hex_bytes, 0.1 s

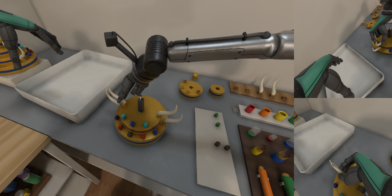R -88 305 297, -52 82 -25, 4 32 95, 5, tips 16 36 124, 23 57 126, 6 56 124, -10 43 56, -22 42 51. L -326 182 346, 0 100 0, -57 0 -82, 96, tips 15 12 123, 21 -106 124, 4 -106 125, -13 -107 122, -28 -104 102. Base. Head -3 31. Camera 405, 1 72 70, 100 -1 0

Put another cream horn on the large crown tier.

7FA802803800800800FFF800800800800800800800800800800800800800800800800800800800800800000800800800800800800800800800800800800800800800800800800800800
